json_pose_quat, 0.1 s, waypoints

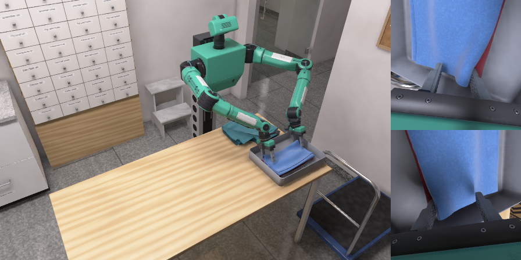R 716 -79 60, 43 0 -90, 90 -1 43, 70. L 716 175 58, 42 0 -91, -91 1 -42, 49. Base. Camera 1662 -1172 1369, -67 41 -62, 53 85 -1
{"right": {"position": [0.716, -0.079, 0.060], "rotation": [0.153, 0.693, 0.687, 0.155], "gripper": 0.070}, "left": {"position": [0.716, 0.175, 0.058], "rotation": [0.152, -0.688, 0.694, -0.150], "gripper": 0.049}, "base": [0.000, 0.000, 0.000]}

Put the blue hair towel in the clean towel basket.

{"right": {"position": [0.715, -0.080, 0.060], "rotation": [0.157, 0.691, 0.688, 0.157]}, "left": {"position": [0.713, 0.175, 0.058], "rotation": [0.154, -0.688, 0.693, -0.150], "gripper": 0.069}}
